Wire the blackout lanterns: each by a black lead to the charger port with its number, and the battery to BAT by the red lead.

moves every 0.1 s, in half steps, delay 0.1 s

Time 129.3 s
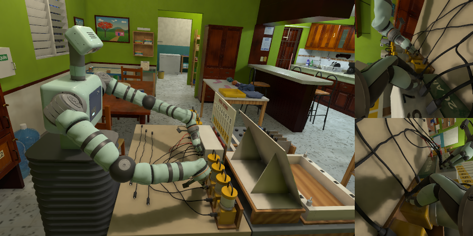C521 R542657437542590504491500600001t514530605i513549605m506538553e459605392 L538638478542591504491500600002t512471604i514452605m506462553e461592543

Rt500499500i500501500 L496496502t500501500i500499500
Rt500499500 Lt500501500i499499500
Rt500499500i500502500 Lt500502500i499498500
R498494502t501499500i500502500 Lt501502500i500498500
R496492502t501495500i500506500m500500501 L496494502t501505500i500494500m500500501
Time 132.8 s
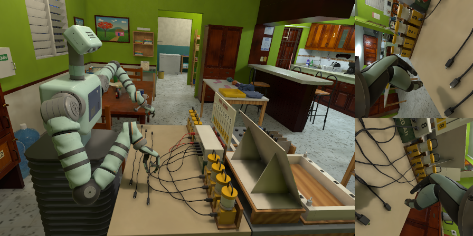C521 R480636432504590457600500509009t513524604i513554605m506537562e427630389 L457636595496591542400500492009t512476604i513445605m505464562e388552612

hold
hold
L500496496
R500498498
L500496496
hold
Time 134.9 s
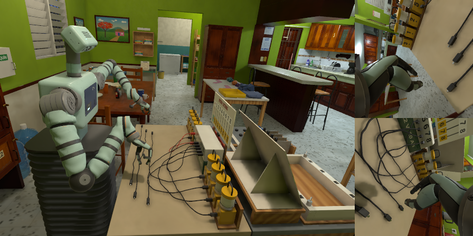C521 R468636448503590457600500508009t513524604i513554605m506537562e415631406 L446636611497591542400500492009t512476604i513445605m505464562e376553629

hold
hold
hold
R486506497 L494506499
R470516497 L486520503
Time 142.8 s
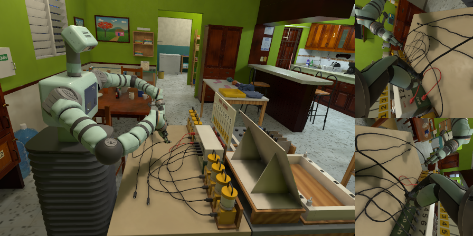C521 R494626486542591504491499600003t514528604i513549605m506538552e448591400 L489625543542590505491499600002t513471604i514450605m506462553e421577620

B512546501
B513552501
R497496506 B513551501
L495494493 B512545501
B509533501
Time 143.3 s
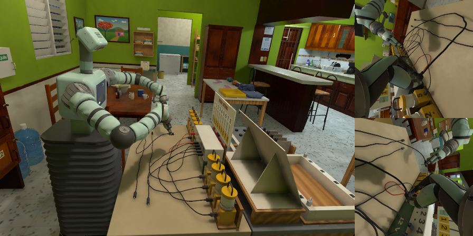C521 R499626516542591503491501600003t514528604i513549605m506538552e453591427 L494626573542591504491500600002t513471604i514450605m506462553e425577647

B505518500
hold
hold
hold
hold
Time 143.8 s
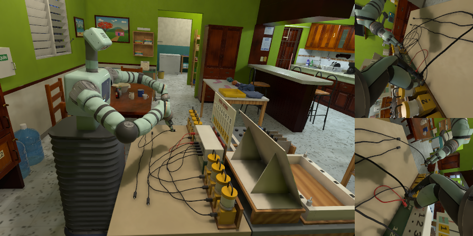C521 R500626520542591504491499600003t514528604i513549605m506538552e453591431 L494625577542591504491499600002t513471604i514450605m506462553e426577652

Lt502491497
hold
hold
hold
hold
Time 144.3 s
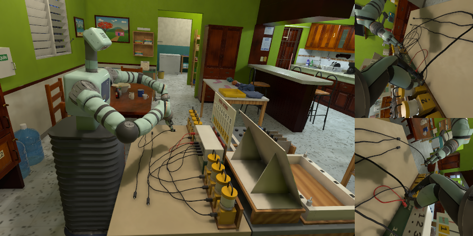C521 R500626522542591504491500600003t514528604i513549605m506538552e454591432 L494626578542591504491500600002t513471604i514450605m506462553e426577652

hold
hold
R510498503 L510508501
R524500502 L526520502
R546504502t500509498 L546538504
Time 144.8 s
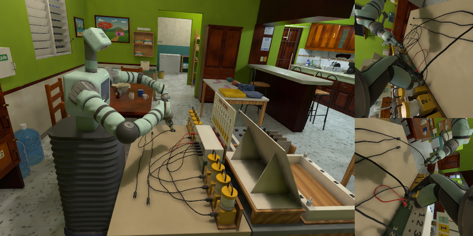C521 R502626521542591504491500600003t514528604i513549605m506538552e454591433 L496627578542591504491500600002t514471604i514450605m506462553e428579650

R566506504 L564556504
R576510505 L576570505
R578516505 L578578507
R570524506 L568574506
R556532505 L556562505
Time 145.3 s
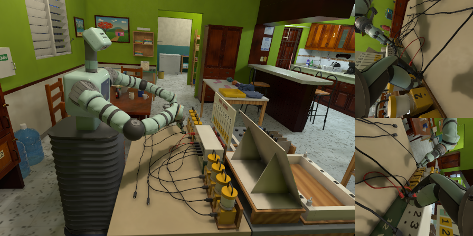C521 R521630523541591504491500600003t513529605i513549605m506538552e460592444 L515645580541591504491500600002t514471604i514450605m506462553e437592637

R540530504 L540546504
R526524502 L526532502
R514516501 L514520501
R508510499 L508510501
hold
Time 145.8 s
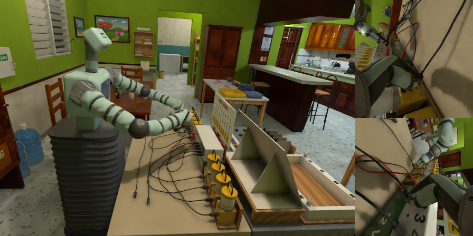C521 R530638524542591504491500600003t513529605i513549605m506538552e461595451 L525656581542591504491500600002t514471604i514450605m506462553e441598628

hold
hold
hold
R502496504 L502498500
R507496507 L508498501
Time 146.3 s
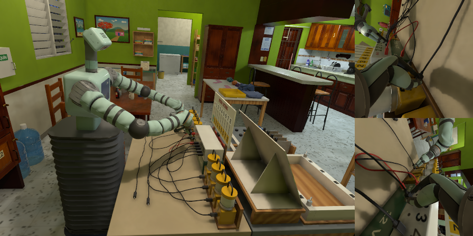C521 R531638524542591504491500600003t513529605i513549605m506538552e462595452 L525657581542591504491500600002t514471604i514450605m506462553e441598627

R510496505 L510498501
R508498503 L510496501
R508498499 L508498503
R508500497 L506498505
R506500497
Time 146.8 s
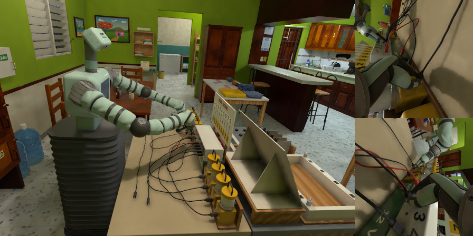C521 R533638524542591504491500600003t514529605i513549605m506538552e462594455 L528657581542591504491500600002t515471604i514450605m506462553e443598624

L504500502
hold
hold
hold
R504498500t499515494i502485494m500500501 L504498502t500485495i502517493m500500501
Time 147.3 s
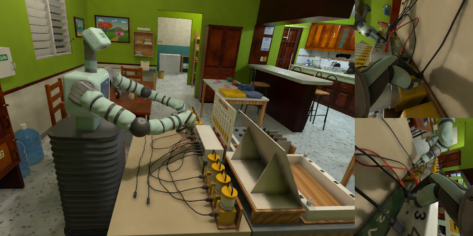C521 R533638524542591504491500600003t515529605i513549605m506538552e462594455 L528657582542591504491500600002t515471604i514450605m506462553e443598624

R506498501t500522490i504479490 L506498503t501478491i504523489
R512498501t500522490i504478490 L512500503
R518500500t500522490i505477489 L516502505i505523489
R520500498 L518502506t500478491m500500499
R520502498i504477489m500500499 L520502506
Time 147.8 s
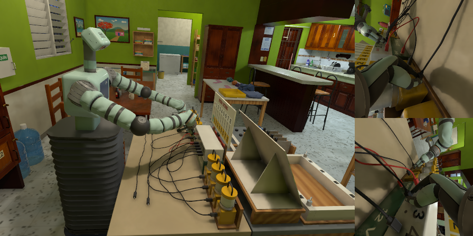C521 R535638525542591504491500600001t515530604i513549605m506538553e463594458 L530657582542591504491500600001t515470604i513451605m506462553e445598621

R516502499
L512502505
Rt497521491
Lt498479491
R510502499 L510502505
R498500500 L500500500
